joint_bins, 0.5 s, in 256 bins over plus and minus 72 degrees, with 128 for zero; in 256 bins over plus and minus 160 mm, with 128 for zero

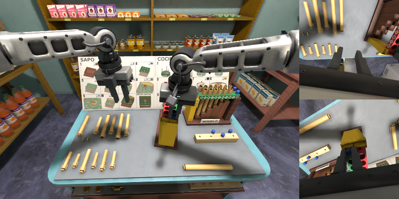R joints 106 26 -111 95 -78 74 -105, 459 -90 208, 2 0 -100, 18 98 1, 13. L joints 101 29 -100 83 -75 82 -137, 500 104 250, -2 -12 -99, -17 -98 12, 32. Torso joints 476. Base. Head 0 39. Camera 126 0 550, 78 0 -63, 0 -100 0

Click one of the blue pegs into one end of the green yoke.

128 128 128 128 128 128 128 66 129 136 126 131 128 128 123 74 129 128 128 128 128 128
